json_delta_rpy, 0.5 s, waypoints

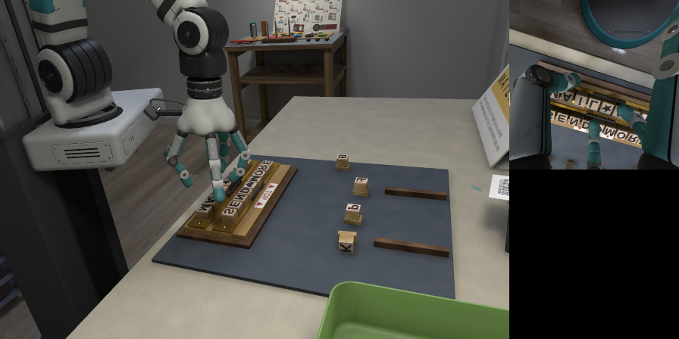R 352 -168 71, -9 -7 -99, 80 59 -11, 69, tips 0 -42 145, 113 -37 129, 25 35 145, -25 35 145, -113 -36 129. Base. Camera 523 -822 408, -12 89 -45, 99 8 -10

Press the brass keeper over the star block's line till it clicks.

{"arm": {"position": {"x": -1.7, "y": 0.3, "z": -19.7}, "rotation": {"roll": 0.2, "pitch": -0.1, "yaw": 0.0}, "thumb": {"thumb_x": 0.0, "thumb_y": -0.1, "thumb_z": 0.0}, "index": {"index_x": -0.1, "index_y": 0.0, "index_z": 0.1}, "middle": {"middle_x": 0.0, "middle_y": -0.2, "middle_z": -0.1}, "ring": {"ring_x": -0.1, "ring_y": 0.0, "ring_z": -0.1}, "little": {"little_x": 0.7, "little_y": 0.0, "little_z": 0.2}}}
